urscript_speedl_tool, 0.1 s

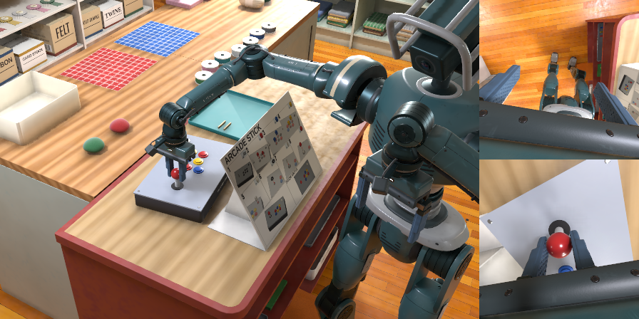R -162 1012 1258, 0 100 0, -85 0 53, 33. L 291 688 739, 0 100 0, -65 0 76, 110. Base. Camera 1114, 1 60 80, 100 -2 0

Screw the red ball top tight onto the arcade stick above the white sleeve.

speedl(in_tool([0.000, 0.000, 0.000, 0.00, 0.00, -0.28]), a=5) # right
rq_move(204) # right
speedl(in_tool([0.000, 0.000, 0.000, 0.00, 0.00, 0.00]), a=5) # left
rq_move(0) # left
set_base([0.000, 0.000, 0.00])
